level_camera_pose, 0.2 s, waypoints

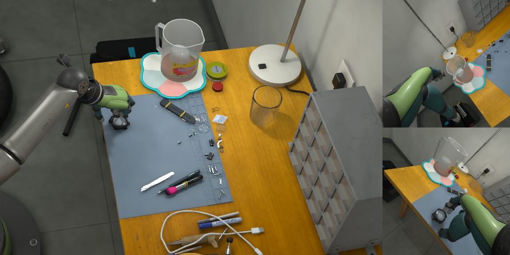R -94 1334 1031, 0 100 -1, 86 0 51, 43, tips 15 18 124, 23 76 126, 6 76 125, -10 40 66, -22 39 60. L -59 1151 1284, 0 100 0, -100 0 -9, 96, tips 15 12 123, 21 -106 124, 4 -106 125, -13 -107 122, -28 -104 102. Camera 2131, 7 80 60, 100 -9 0
R477834508500600499586500551043t500500500i500500500m500500500r500500500l500500500 L485788571500600500400500491096t500500500i500500500m500500500r500500500l500500500

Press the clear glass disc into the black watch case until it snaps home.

R475837507500600499586500551044r500500499l501500499
